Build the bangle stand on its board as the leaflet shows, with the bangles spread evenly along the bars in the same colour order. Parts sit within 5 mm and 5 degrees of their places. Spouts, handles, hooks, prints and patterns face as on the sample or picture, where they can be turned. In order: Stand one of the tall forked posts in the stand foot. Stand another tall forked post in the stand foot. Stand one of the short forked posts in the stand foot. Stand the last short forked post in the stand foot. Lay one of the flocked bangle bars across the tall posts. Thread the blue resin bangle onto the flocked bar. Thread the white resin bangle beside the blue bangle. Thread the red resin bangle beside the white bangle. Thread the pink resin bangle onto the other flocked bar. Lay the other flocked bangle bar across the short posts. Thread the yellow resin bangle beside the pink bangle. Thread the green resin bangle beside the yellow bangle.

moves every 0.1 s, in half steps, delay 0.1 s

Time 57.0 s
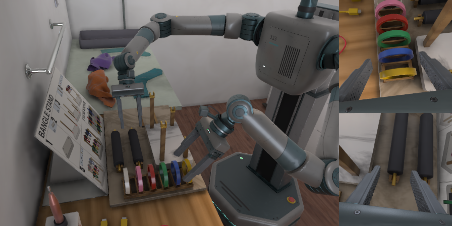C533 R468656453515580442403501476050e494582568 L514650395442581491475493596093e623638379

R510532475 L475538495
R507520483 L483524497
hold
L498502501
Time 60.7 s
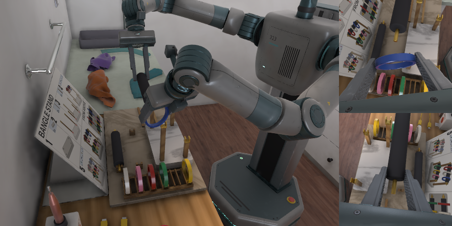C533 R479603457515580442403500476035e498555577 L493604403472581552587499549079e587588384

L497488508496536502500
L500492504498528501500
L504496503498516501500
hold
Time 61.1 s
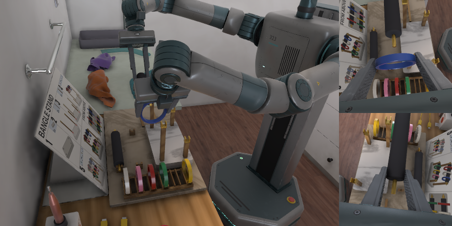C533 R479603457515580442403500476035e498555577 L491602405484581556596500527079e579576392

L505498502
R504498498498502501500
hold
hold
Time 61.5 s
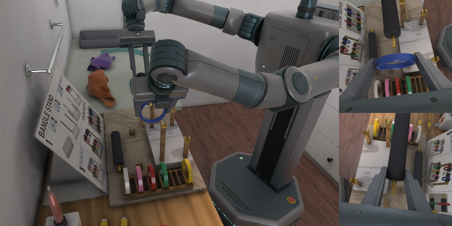C533 R479603457515580441403500476035e498555577 L491602405486581556597500524079e578574394

R503496501500500500500
hold
hold
hold
hold
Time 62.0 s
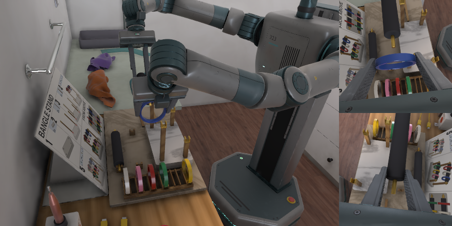C533 R479603457514580441403500476035e498555577 L491602405486581556597500524079e578574394

R504496500 L510498502
R505496497
hold
hold
hold
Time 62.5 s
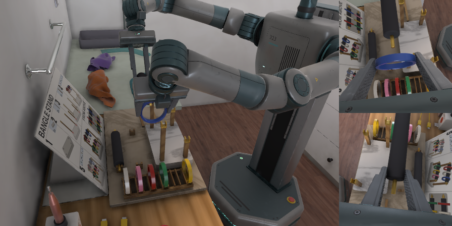C533 R479603457514580441403500476035e498555577 L492602405486581556597500525079e579575393

L505498502
L504498503500502500500
L503498510
L499498525
L495498547
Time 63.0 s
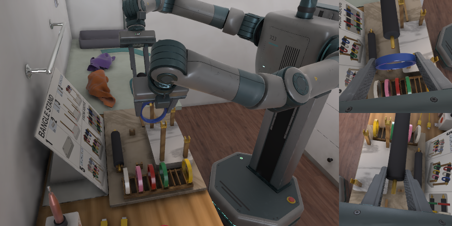C533 R479603457514580441403500476035e498555577 L492602406486581557597500524079e578574394

L488498569500502500500
L483500591
L479502605
L479504614e471526544
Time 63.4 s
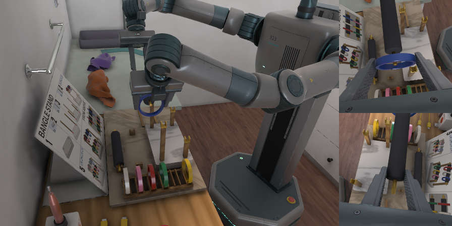C533 R479603457514580441403500476035e498555577 L489602416487582556597500523079e576577397

L479504614e472528550
L479502614
L477504610
L481502599
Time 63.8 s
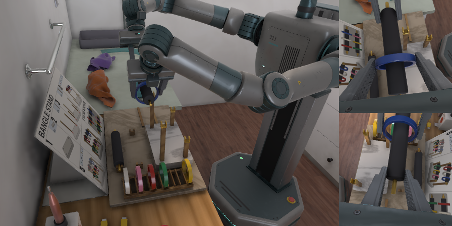C533 R479603457514580441403500476035e498555577 L484604436487582556597500523079e572582404

L484504584
L491506558
L497508533
L501506515
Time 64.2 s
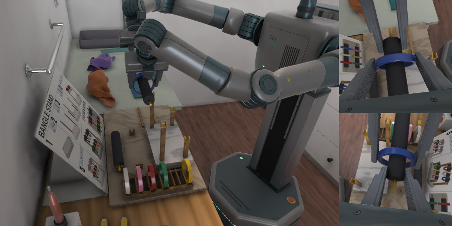C533 R479603457514580441403500476035e498555577 L480605452487582556597500523079e568583411

hold
L504500500
hold
hold
hold
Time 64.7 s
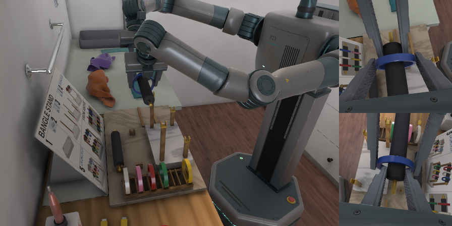C533 R479603457514580441403500476035e498555577 L480606454487581557597500523079e568584412

hold
L504496498
hold
L504496498
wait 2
L504498500500500500519
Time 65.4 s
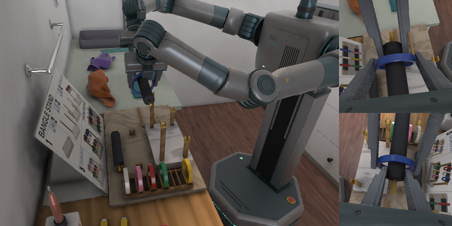C533 R479603457514580441403500476035e498555577 L480606454487581557597500523079e568584412

hold
hold
hold
L504494496
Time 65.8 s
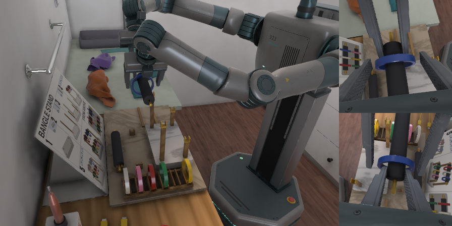C533 R479603457514580441403500476035e498555577 L480606454487581557597500523098e568584412

L506484490
L510470479501498502500
L512456467501494502500
L517450453501484502500
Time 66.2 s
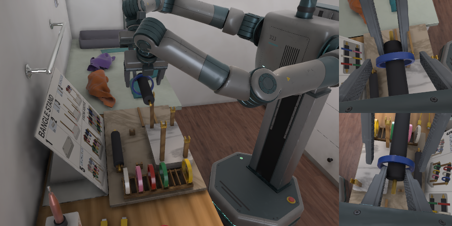C533 R479603457514580441403500476035e498555577 L480603451486581557597500523098e568583411

L520454445502472499500
L521462440504462500500
L520470438504458500500
L521478431504456500500e536532446
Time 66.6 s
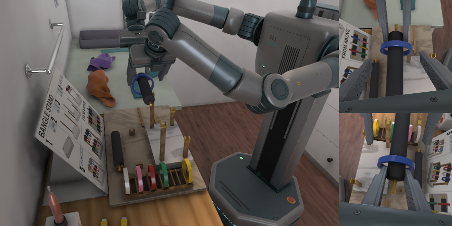C533 R479603457514580441403500476035e498555577 L483595442476581554592500540098e572583403

L525488425504456500500
L527502415506456499500
L531516402504458500500
L532526390504458500500
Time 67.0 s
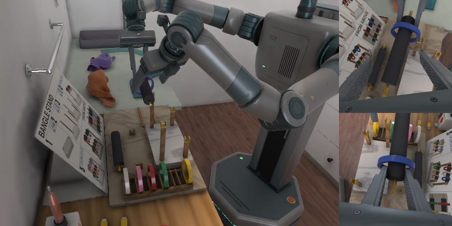C533 R479603457514580441403500476035e498555577 L487594428462579548577498564098e580589392

L534532385504456500500
L531536388504456500500
L528542396504456500500e559548457
L520548407504456500500e552552469
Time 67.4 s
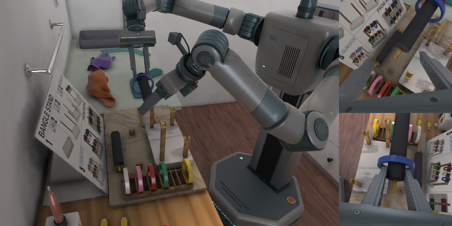C533 R479603457514580441403500476035e498555577 L492600408450578538557496582098e592597380

L511554420504456500500
L502560432504456500500
L494566445504456500500
L487572457504456498500
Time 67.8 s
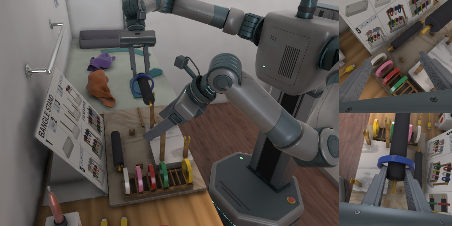C533 R479603457514580441403500476035e498555577 L493610394442577526533493594098e602606375

L480578470504456498500
L474582480504456500500
L469584487503456501500
L468586489503456501500
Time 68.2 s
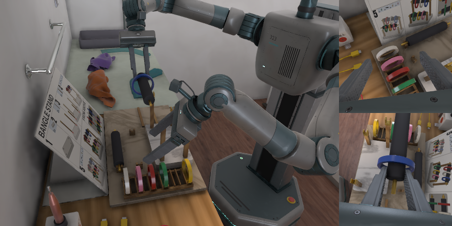C533 R479603457514580441403500476035e498555577 L489625388437577511506490599098e605615376

L467586492503456501500
L467582492504462500500e481546543
L465576493503472501500
L468560494501482502503
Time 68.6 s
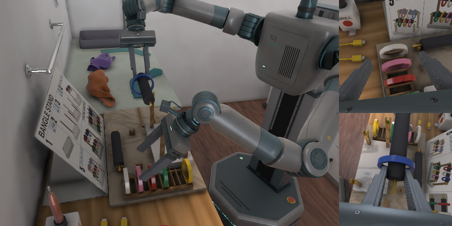C533 R479603457514580441403500476035e498555577 L483640386436577497481488597098e603623382

L473542496500490500500
L483522497
hold
L500502500
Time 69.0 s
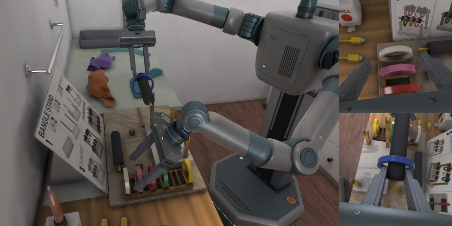C533 R479603457514580441403500476035e498555577 L478648385437577494475488596101e600627387

hold
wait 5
L501496502
hold
hold
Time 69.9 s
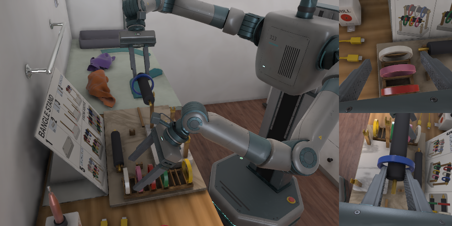C533 R479603457514580441403500476035e498555577 L478648385437577493475488596101e600627387

L496506500500500500496
L488516499501500502492
L477530498
L469540496
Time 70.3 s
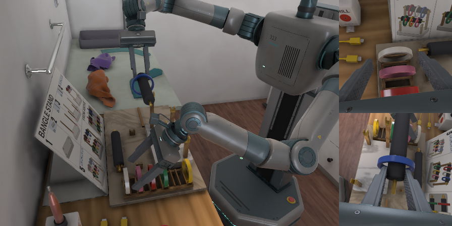C533 R479603457514580441403500476035e498555577 L476649386437577494475488596093e599627388

L470538497498500501500
L477528498
L488514499
L496504497
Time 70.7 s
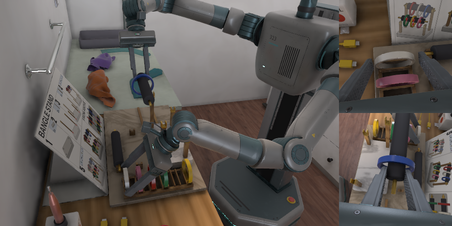C533 R479603457514580441403500476035e498555577 L471656385437577494476488596093e596627391

hold
L502498499500500500460
L503498501500500500460
L503496501500500500460
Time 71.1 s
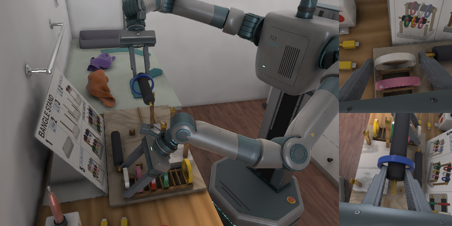C533 R479603457514580441403500476035e498555577 L470657385436577493475488596091e596627392

L503496501500500500490
L503496501500500500490
L503486501500500500490
L503472501
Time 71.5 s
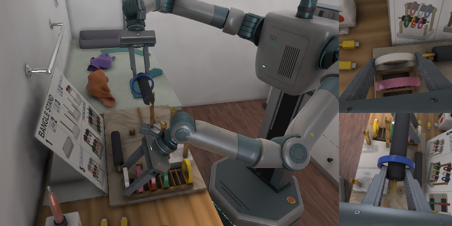C533 R479603457514580441403500476035e498555577 L470657385437577493475488596079e596627392

L503448501501504502500
L502432504501510502500
L500432509498524501500
L498442514496536502500
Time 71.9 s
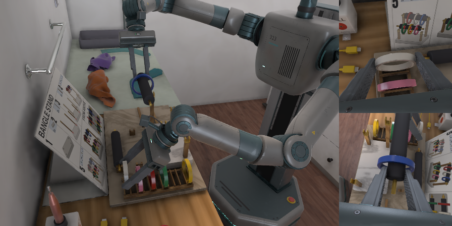C533 R479603457514580441403500476035e498555577 L470648385436577496479488597079e595624390

L497450517496544502500
L501454520497546504500
L506452521497546504500
L513450522496546502500e487466497
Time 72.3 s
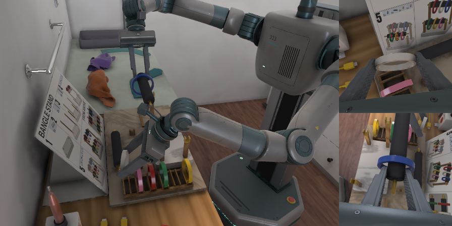C533 R479603457514580441403500476035e498555577 L469640389436576511505490599079e593617388

L523448524496546502500
L529446526498546501500
L533446526496546502500
L535446525496546502500
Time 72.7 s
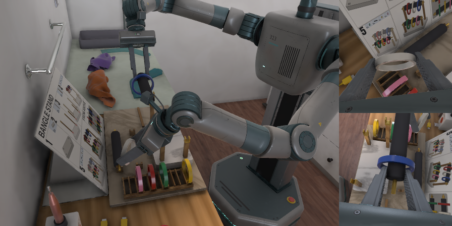C533 R479603457514580441403500476035e498555577 L473631393441576527533492594079e592611386

L535444525496546502500
L537446524498546501500
L536446522498546501500
L536448522496546502500
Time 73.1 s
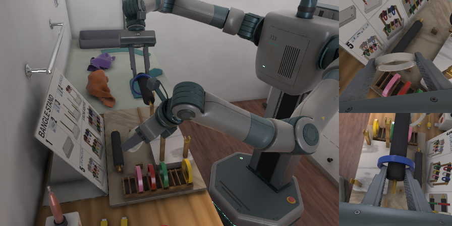C533 R479603457514580441403500476035e498555577 L478622397449576541558495581079e591604384

R503496501 L536448522496546502500
L536450522496546502500
L533452521496546502500
L532454520496546502500
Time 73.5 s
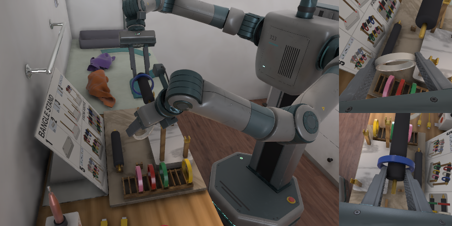C533 R479603457514580441403500476035e498555577 L484613401462576552579497562079e587595385

L530456519496546502500
L529458517496546502500
L526462520496542502500
L523466524496536502500
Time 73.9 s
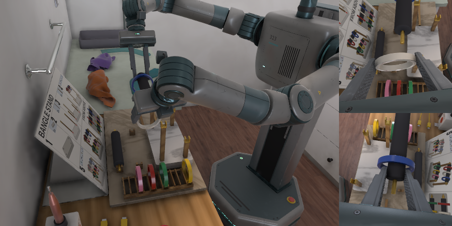C533 R479603457514580441403500476035e498555577 L489606404477577560593499537079e582583389

L516478528498524501500
L509488527498512501500
L504496521
hold
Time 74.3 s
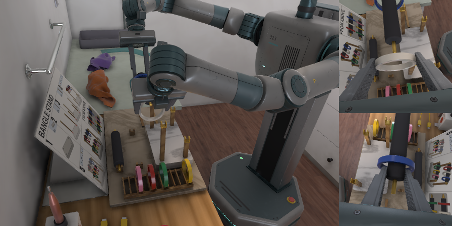C533 R479603457514580441403500476035e498555577 L490602409485578561597500524079e578575394

hold
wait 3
L507500501
hold
hold
